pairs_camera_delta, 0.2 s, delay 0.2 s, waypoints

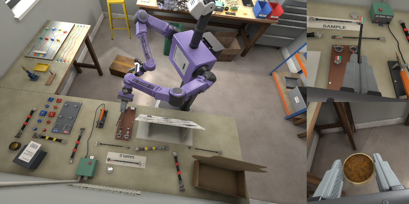R -198 -239 1193, -85 22 48, 3 -88 48, 52. L -210 56 958, -26 96 10, -96 -27 9, 5. Base. Camera 1057, 6 -47 -88

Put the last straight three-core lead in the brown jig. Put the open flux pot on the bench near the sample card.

R: position x=+1 y=+0 z=+0 rotation rx=-0.4 ry=+0.0 rz=-0.1 grip=-10 | L: position x=+36 y=+32 z=+87 rotation rx=+0.4 ry=-4.5 rz=-8.0 grip=-5 | base forward=+0 left=+0 turn_left=+0.0
